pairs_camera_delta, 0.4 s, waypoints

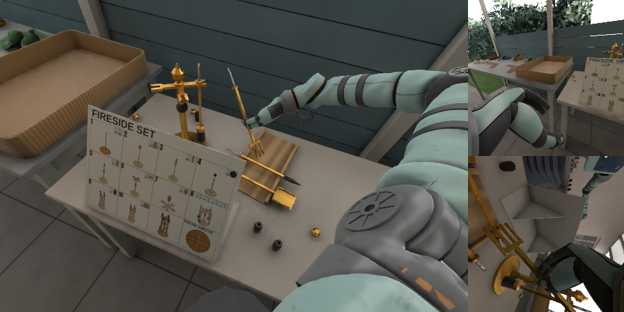R 45 -105 669, -64 4 77, -66 49 -57, 3, tips 14 34 103, 19 49 105, 5 49 105. L -558 207 251, 50 29 82, 48 69 -54, 46, tips 13 -10 105, 18 -68 105, 3 -69 105. Base. Head -39 44. Camera 634, 9 -64 -76

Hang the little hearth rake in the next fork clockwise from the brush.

R: position x=-87 y=+14 z=-29 rotation rx=+17.9 ry=-2.1 rz=+17.1 grip=-3 thumb thumb_x=+1 thumb_y=+15 thumb_z=-6 index index_x=-1 index_y=-9 index_z=-3 middle middle_x=-1 middle_y=-7 middle_z=-3 | L: position x=+0 y=+0 z=+0 grip=+1 thumb thumb_x=+0 thumb_y=+0 thumb_z=+0 index index_x=+0 index_y=+1 index_z=+0 middle middle_x=+0 middle_y=+0 middle_z=+0 | base forward=+0 left=+0 turn_left=+0.0
